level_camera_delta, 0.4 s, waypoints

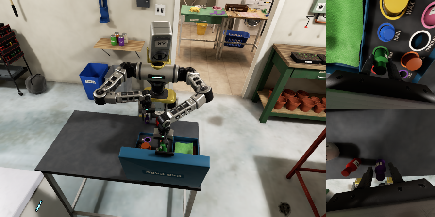R -80 992 1045, 0 100 0, -100 0 -8, 45. L 33 960 779, 0 100 0, -99 0 10, 37. Base. Camera 1040, 2 65 76, 100 -4 0

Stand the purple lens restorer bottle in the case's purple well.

R500500500499500500492 L500514500501499499496 B500500500
